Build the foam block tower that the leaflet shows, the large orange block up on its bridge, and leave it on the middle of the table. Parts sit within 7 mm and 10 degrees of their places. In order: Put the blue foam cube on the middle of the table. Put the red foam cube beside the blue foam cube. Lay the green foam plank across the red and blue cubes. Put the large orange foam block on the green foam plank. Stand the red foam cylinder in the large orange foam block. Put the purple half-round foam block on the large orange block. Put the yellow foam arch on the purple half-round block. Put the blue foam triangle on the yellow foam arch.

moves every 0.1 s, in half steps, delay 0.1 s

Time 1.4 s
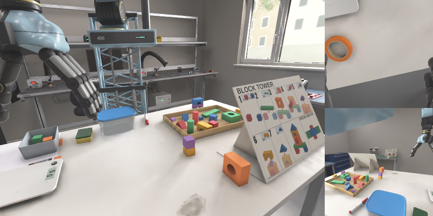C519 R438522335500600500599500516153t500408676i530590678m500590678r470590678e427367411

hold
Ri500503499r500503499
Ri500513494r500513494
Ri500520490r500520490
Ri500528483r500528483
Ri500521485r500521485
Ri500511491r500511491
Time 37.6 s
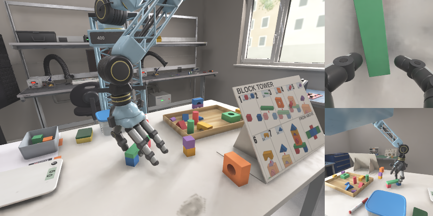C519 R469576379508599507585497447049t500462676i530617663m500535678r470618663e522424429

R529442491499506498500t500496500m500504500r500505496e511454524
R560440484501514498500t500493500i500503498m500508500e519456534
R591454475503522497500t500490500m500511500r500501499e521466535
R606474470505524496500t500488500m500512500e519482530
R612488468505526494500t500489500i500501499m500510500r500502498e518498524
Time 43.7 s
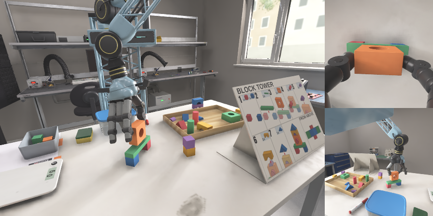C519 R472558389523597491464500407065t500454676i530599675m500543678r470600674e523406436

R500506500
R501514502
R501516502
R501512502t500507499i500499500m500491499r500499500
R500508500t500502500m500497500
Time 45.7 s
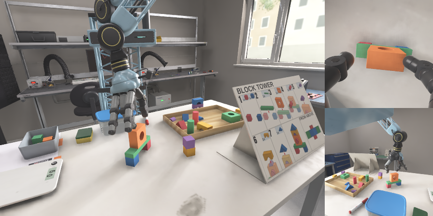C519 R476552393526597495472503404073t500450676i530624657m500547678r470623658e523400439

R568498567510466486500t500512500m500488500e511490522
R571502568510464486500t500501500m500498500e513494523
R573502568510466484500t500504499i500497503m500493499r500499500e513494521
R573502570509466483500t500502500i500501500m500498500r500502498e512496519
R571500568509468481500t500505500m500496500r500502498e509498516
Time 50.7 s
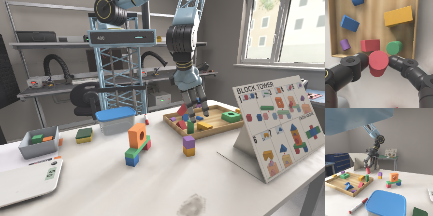C519 R525549422513590541531536412027t500473675i530595676m500524677r470599675e539399467

R471500432493516540500e521548514
R471502432491516538500e521554513
R469502434491514538500e520560511
R469502434491514538500e519568507
R469502434489516539500e516570504
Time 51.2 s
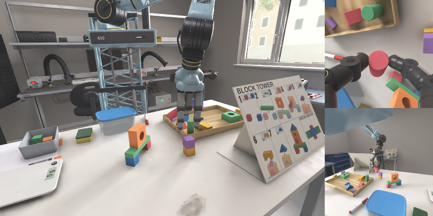C519 R516549404486592536504537407027t500473675i530595676m500524677r470599675e545415469

R471506433488516537500e512574498
R471512433486514536500e509578495
R472520435486514536500e506586492
R473528439484514536500
R473540446484514536500
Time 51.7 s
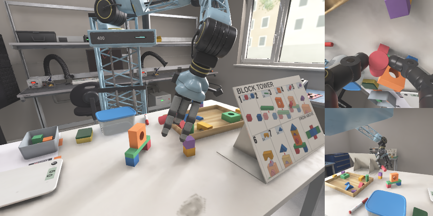C519 R509551389464588530483526405027t500473675i530595676m500524677r470599675e546430468

R478552455484512536500
R475558466483512534500e493608496
R470560476481512533500e492608507
R461550489483510528500
R461534502490504516500
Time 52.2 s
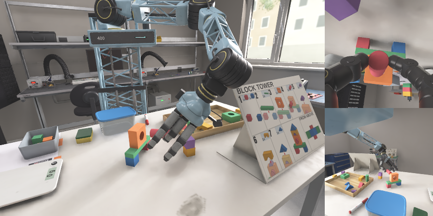C519 R501564379441577524467504406027t500473675i530595676m500524677r470599675e545456466

R468516506
hold
hold
R500500500
hold
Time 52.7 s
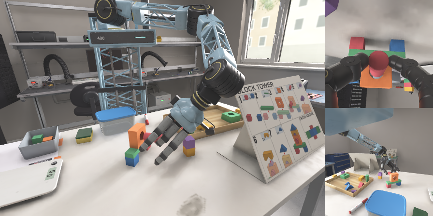C519 R496567380438575523466500406027t500473675i530595676m500524677r470599675e544462467

hold
hold
R498500501501500502500
R497502503501500504500
R493502504
R491500505
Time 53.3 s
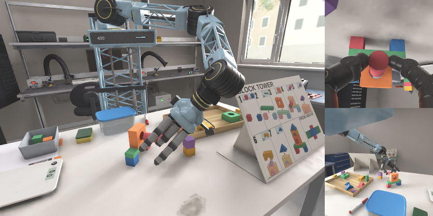C519 R496568381437574523466500406027t500473675i530595676m500524677r470599675e544463467

R490498503
R490500503
R489500503
R489500503
R490498503
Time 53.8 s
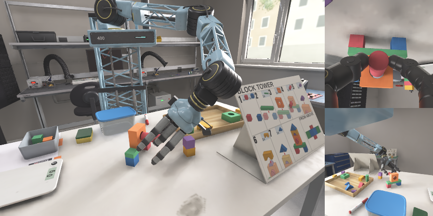C519 R494568381437574523466500406027t500473675i530595676m500524677r470599675e544463468

R490500503
hold
R496500501501500502500
hold
hold
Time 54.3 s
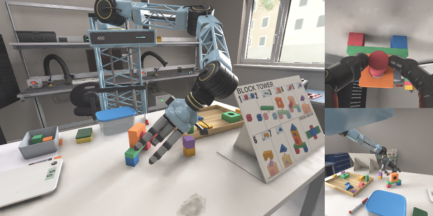C519 R492568382437574523466500406027t500473675i530595676m500524677r470599675e544463468

hold
R491500505
R481498508e503502510
R474498510e503502510
R472498511e502500508
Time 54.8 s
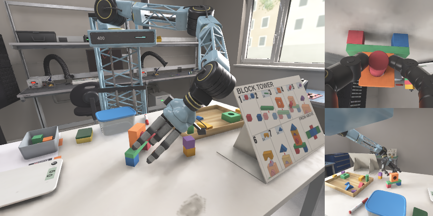C519 R489568383437574523466500406027t500473675i530595676m500524677r470599675e545463469

R472500511e503498510
R472500511
R476500509
R480500508t500505499m500492498
R487500504t500502500m500497500
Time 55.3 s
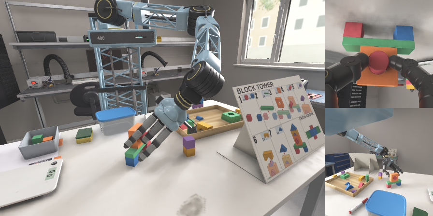C519 R483567385437574523466500406027t500473675i530595676m500524677r470599675e545462470

R490500503t500499500m500501500
hold
Rt500499500
Rt500499500m500501500
Rt500497500m500503500
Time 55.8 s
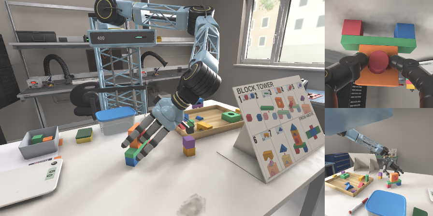C519 R482568386437574523466500406031t500471676i530595676m500526678r470599675e545462470

R500500500t500493500i500510495m500507500r500508495
Rt500494500i500519489m500506500r500514491
Rt500496500i500520488r500515490
Ri500518488r500515489
R511492497i500512491r500512491
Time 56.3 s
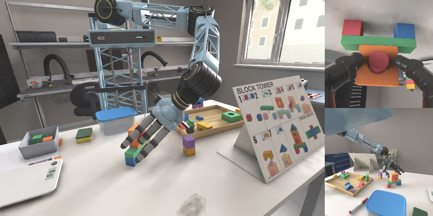C519 R482568386437574523466500406044t500465676i530616664m500532678r470615665e545462470

R532476488i500508494r500509493
R546460492502494493500t500503500i500505496m500497500r500505495e509466510
R543450510506484486500t500507500m500493500r500502498e518442524
R533456540510478478500t500510500m500496500e524424545
R525472570511474476500t500504500m500496500e526422565
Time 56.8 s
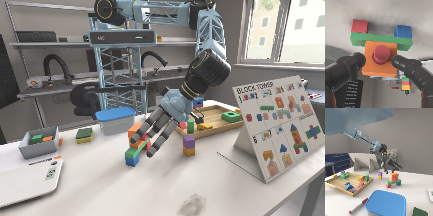C519 R490560386440577521472505404036t500469676i530625657m500528678r470624657e547456472

R520490588511472476500t500504500m500496500
R521496596509470476500m500496500
R519498597508472477500m500498500e514420573
R520496594508470477500t500505499i500497502m500494498r500496504e510422572
R518498595508470479500t500499500i500499500m500500501r500500501e505424570
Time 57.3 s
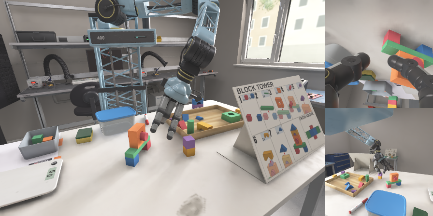C519 R496558408453587514499516401026t500474676i530625657m500524678r470625657e553435490

R522494594506470479500t500502499i500499500m500496499r500499501e500416561
R519500597504470480500t500499501i500502498m500501501r500501499e494420556
R520498594504468478500i500502499r500502498e490418557
R519500597504468478500e487424552
R521498596502468480500e484424549
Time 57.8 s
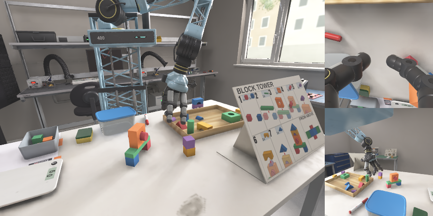C519 R501558431467594507530517406024t500475676i530625656m500522678r470623659e552415506

R520498594500468481500e480424546
R520500594500466481500r500503497e479432542
R518504595499466482500e480446546
R518512593499466482500e486470557
R515530583497468482500e496510570
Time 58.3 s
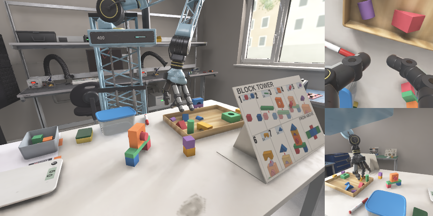C519 R508559457484599498560508421024t500475676i530625657m500522678r470622659e547397521

R512550567497470484500e508556581
R507558542496474487500
R504554520497478489500
R501536504498484492500
R499518498
